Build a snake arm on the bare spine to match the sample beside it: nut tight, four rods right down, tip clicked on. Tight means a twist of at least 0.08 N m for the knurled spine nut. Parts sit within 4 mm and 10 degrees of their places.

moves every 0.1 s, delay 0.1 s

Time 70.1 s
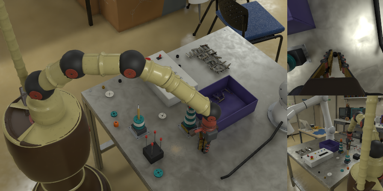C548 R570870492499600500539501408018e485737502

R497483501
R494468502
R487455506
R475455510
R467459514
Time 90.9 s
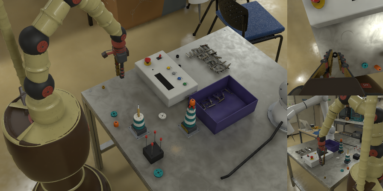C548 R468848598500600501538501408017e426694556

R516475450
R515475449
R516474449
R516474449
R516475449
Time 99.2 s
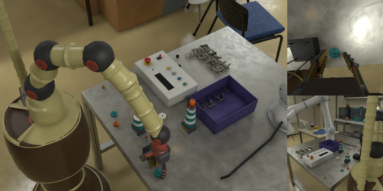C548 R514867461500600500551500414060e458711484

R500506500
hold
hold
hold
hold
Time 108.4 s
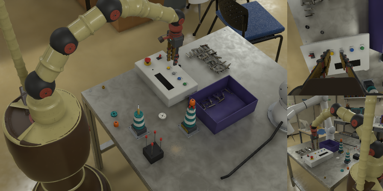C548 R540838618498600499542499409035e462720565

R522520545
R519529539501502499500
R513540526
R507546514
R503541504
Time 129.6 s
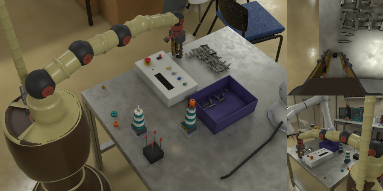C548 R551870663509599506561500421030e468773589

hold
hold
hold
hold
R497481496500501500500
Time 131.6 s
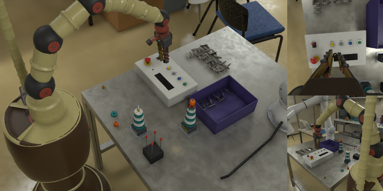C548 R526829606511599506551500414018e446703555

R479488448499502501500
R479488447499502501500
R478487447499503501500
R479487447
R479487447499502501500
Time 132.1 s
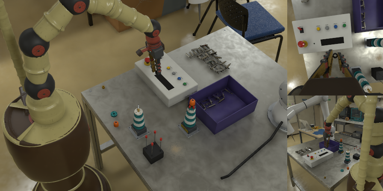C548 R514823579511599506547500412018e433690539

R479488447499503501500
R479488447499503500500
R479488447499503500500
R479487447
R479487447499502501500
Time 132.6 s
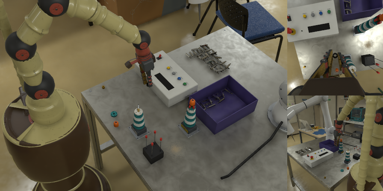C548 R503817552511599506543500410018e418682525

R479488447499503501500
R479490449499503501500
R482497456499502501500
R487504466499502501500
R493505481
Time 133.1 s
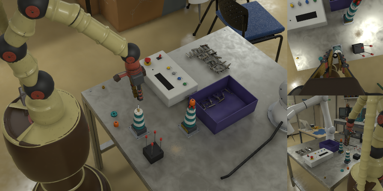C548 R492813527511599506540501408018e404678516

hold
R500499499
hold
hold
hold
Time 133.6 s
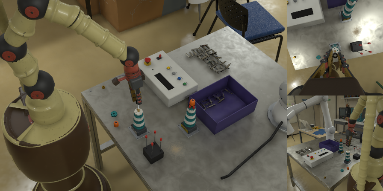C548 R491814524510599505539500408018e404678515

R500499500
R501499501
hold
hold
hold
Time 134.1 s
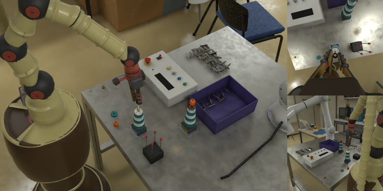C548 R492814524510599505539500408018e404678515

R499502499
R499507499
R500510500
R500510500
R499514499
R498519499
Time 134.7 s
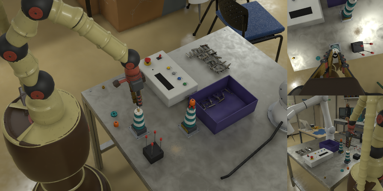C548 R492818524510599505539500408018e407679516

R499521499
R500519499500500499513
R499514499
R499509499
hold
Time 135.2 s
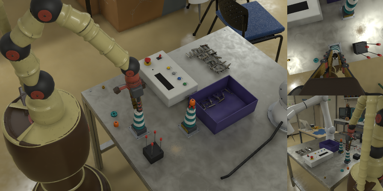C548 R492829524511599505539500408018e414682516

hold
hold
hold
hold
hold
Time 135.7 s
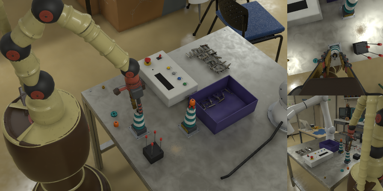C548 R492830524511599505539500408031e415683516

hold
R499483500
R498467500
R494453503500498500500
R488453507499496501521
R480471515499492502500
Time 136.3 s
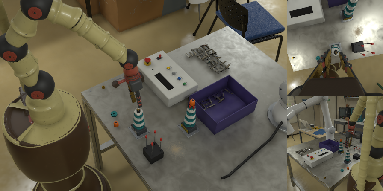C548 R490816525511599505540500408031e406679516

R471496522499488504500
R469521523499487504500
R473535521499489503500
R474543518499490503500
R475544517499490502500
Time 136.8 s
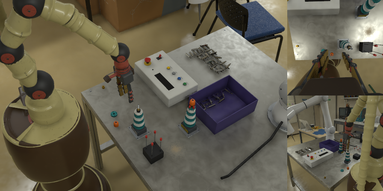C548 R477822536505600503557500418052e400678517

R475545517499490502500
R475545517499490502500
R476546516499491502500
R477546516500491502500
R478545515500492502500
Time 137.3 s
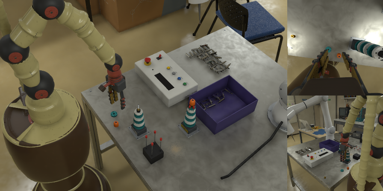C548 R465846545501600500571500429052e414685524

R481544513500493501500
R487537507500495500500
R494528502
R498515499
hold
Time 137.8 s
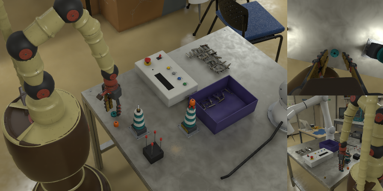C548 R458866550499600499577500436052e428697535

R499498499
hold
R499499500
R499503500
R499506499500500500479
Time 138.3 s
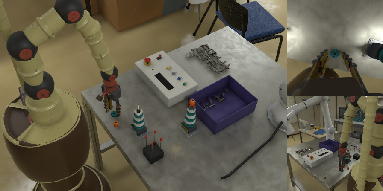C548 R458866550500600500577500436052e428697535

R499506499
R499505499
R499503499
hold
hold
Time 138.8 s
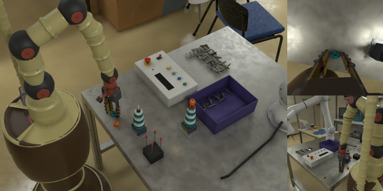C548 R458870550500600500577500436042e431700537

hold
hold
hold
R500484499500499500495
R501468498
R503455496500498500500
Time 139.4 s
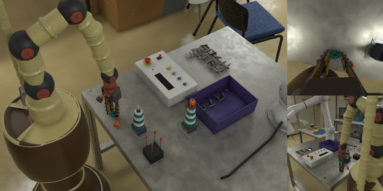C548 R458868550500600500577500436035e429698536

R505451493500496501500
R511449490500496501500
R516450487500496501500
R520453484499496501500
R523455482499496500500
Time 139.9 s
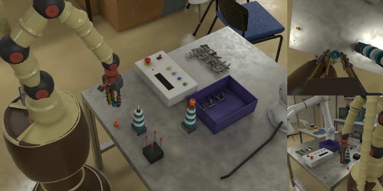C548 R462843546500600501581501441034e412684525

R526458479499496500500
R528460476499496500500
R530462475499497500500
R532463475499497500500
R533466474499496500500
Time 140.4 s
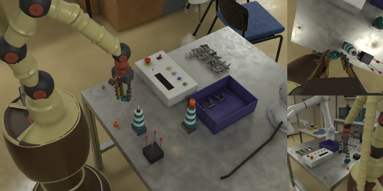C548 R476822536499600501585501447034e404678518

R532472474499495500500
R525491478499495500500
R517509485499496499500
R508513492
R503504497500499499500
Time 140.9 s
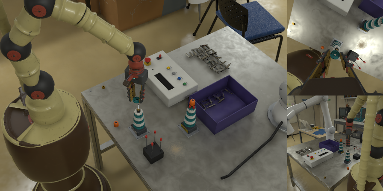C548 R491814525499600500589501454034e410678517

hold
hold
hold
hold
R500500500
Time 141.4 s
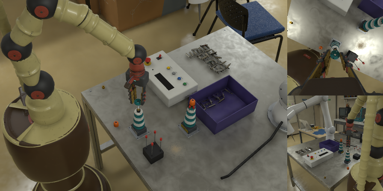C548 R491815524500600500589500455034e411678517

hold
R499499500
hold
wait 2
R499502500
R499506500
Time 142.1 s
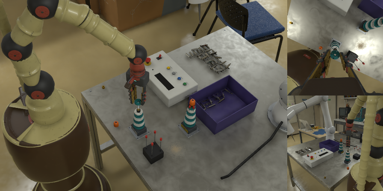C548 R492815524499600500589501455034e412678517

R499508499
R499508499
R499511499
R499514499
R499516499
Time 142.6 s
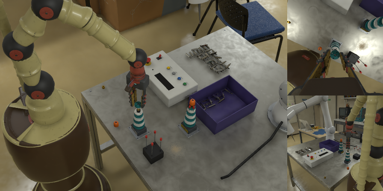C548 R492821524499600500589501455034e415680517

R499515500500499500513
R499512500
R499508499
R499504499
hold
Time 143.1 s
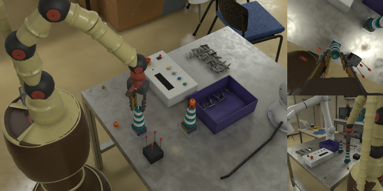C548 R492828524499600500590501456035e420682517

hold
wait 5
R499498499
hold
R498498500
hold
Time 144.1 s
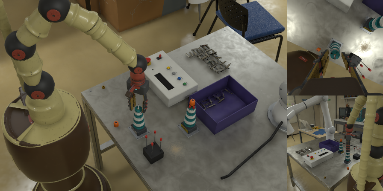C548 R492828524499600500590501456048e420682517

hold
R499483499500502499500
R499466500500504499500
R497453503500507500500
R492452509500510501484
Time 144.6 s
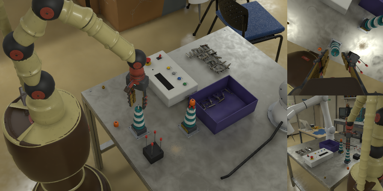C548 R491819524500600500588500452048e415680517

R484468523500512500500
R476489535500512500500
R471510541500510501500
R472521541501509501500
R471527539501508501500
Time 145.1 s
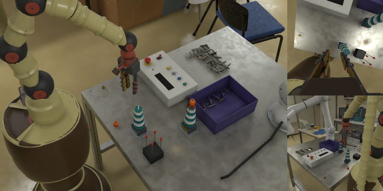C548 R481812540500600499576499436035e402676518

R471527539502508501500
R471527539502508501500
R471526539501508500500
R471527539501508500500
R471527539502508501500
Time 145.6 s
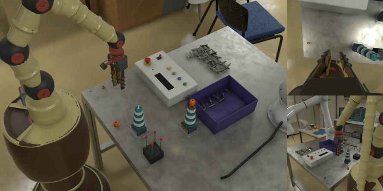C548 R467826561500600498566499425032e405679525

R471527539502508501500
R471526539502508500500
R471526539502508500500
R471527539502509501500
R471528539501509501500
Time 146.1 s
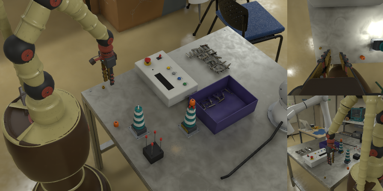C548 R452841582500600499554499416032e410684538

R472529537501508501500
R478535530502508501500
R483541520502508501500
R490538510502506500500
R496530502502503500500
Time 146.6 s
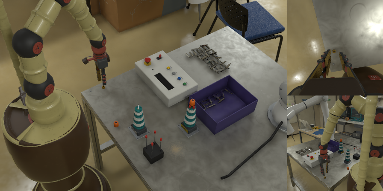C548 R441860598499600498540499408032e415695557

R499516499
hold
hold
hold
R499503499
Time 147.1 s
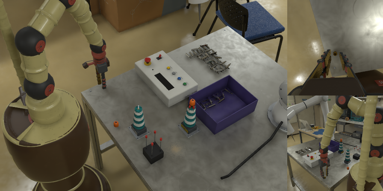C548 R441866598500600500539500408032e418700562

R500506499500500500478
R500507499
R499506499
R499503498
hold
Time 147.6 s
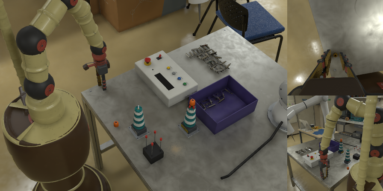C548 R441869599499600500539500408030e419703564

hold
hold
hold
hold
R500483498500497500495e493492490
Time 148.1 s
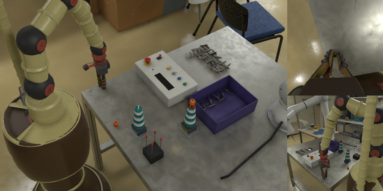C548 R441869598500600500539500408014e419703564

R501467496500494500500e488482479
R505456490500488500500e486476471
R510453483500483500500
R516456475499482500500
R522462469499482500500
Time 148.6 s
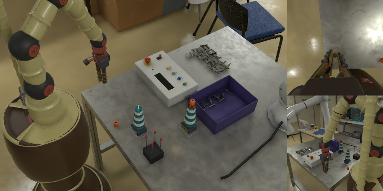C548 R444851594500600501556501417014e413693551

R525469463499482500500
R527473460499482500500
R528476457498483499500
R529478457498483499500
R529479456498483499500
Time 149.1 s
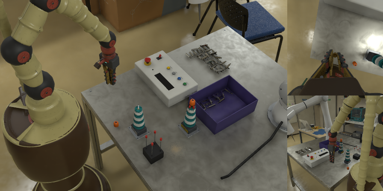C548 R458836574499600501580501439014e409684534

R530479456499483499500
R529479456499484499500
R529480456498484499500
R529479456498483499500
R529480456498483500500
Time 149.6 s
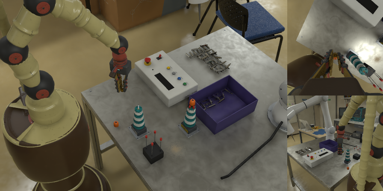C548 R473826551499600501594501466014e407680524

R529479456499484500500
R529480456499484500500
R528480458499484499500
R525482462498486499500
R517489474498490499500
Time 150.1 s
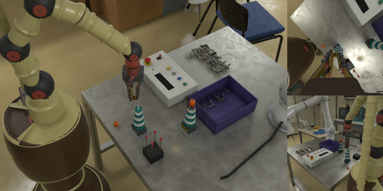C548 R488816529499600501600501495014e408678518

R509497486499495500500
R503504495499498500500
R500506498
R499504499
hold
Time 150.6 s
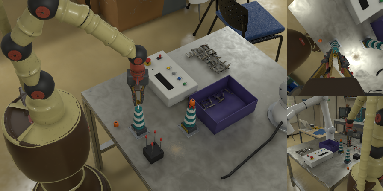C548 R492816524499600500600501502014e412679517

hold
R499501500
R499503500
R499504500
R500504499500500499500
R499504499
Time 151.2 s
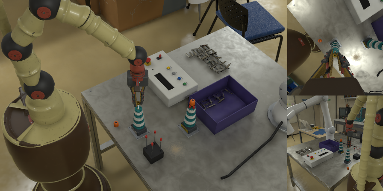C548 R492818524499600500600501502014e413679517

R499504499
hold
hold
R499498500
hold
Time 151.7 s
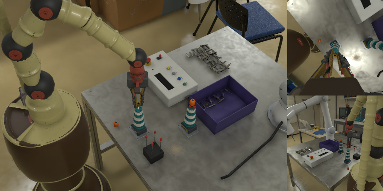C548 R492820524500600500600500502014e414680517

R499499500500497500500
R499501499500483500500
R499502499500468500500
R499503499500455500500
R498504500500447500500
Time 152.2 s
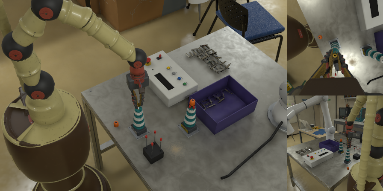C548 R492821524500600500594500534014e414680517

R498505500500444500500
R499505499500446500500
R499504499500457500500
R499503499500469499500
R499502499500484499500
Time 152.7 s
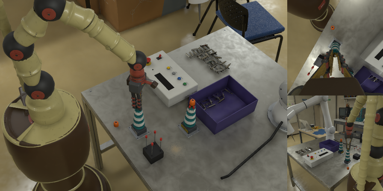C548 R492824524500600500531500595014e416681517

R499501499500498500500
R499501499500516500500
R499501499500532500500
R499501499501546500500
R499501499501554500500
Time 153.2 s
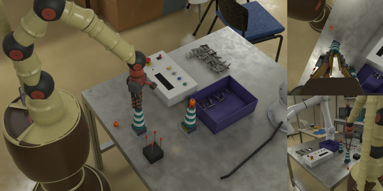C548 R492824524501600500551500586014e416681517

R499501499500557500500
R499501499500558501500
R499501499501559500500
R499501499501559500500
R499501500500559500500
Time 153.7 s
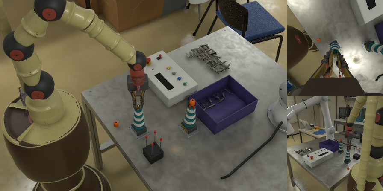C548 R492824524500600500600500499014e417681517

R499501500500559500500
R499501500501559500500
R499501499501559500500
R499501499501559500500
R499501500501559500500
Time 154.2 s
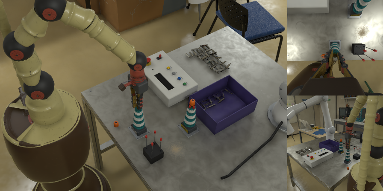C548 R492824524500600500548500412014e417681517

R499501500500559500500
R499501499500559500500
R499501499501559499500
R499501499501559499500
R499501499500559500500
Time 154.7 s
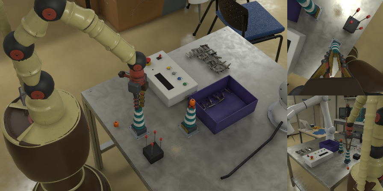C548 R491824524500600500446500416014e417681517

R500501499500559500500
R499501499500559500500
R499501499501559500500
R499501499500559500500
R499501499500559500500
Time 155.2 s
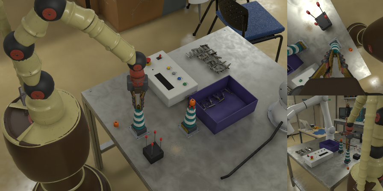C548 R491824524500600500400500506014e417681517

R499501499500559499500
R499501499500558500511
R499501499500554500500
R499501499500547500500
R499501499500529500500
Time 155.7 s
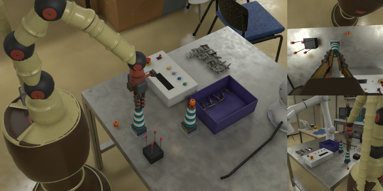C548 R491824524500600500453500588014e417681517

hold
R499501499500503500500
R499499499
hold
hold
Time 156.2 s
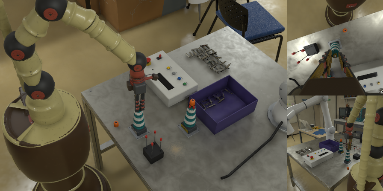C548 R491825524500600500469500595025e418681517

hold
R499498499500481500500
R499498499500461500500
R499499499500449500500
R499499500500445500500
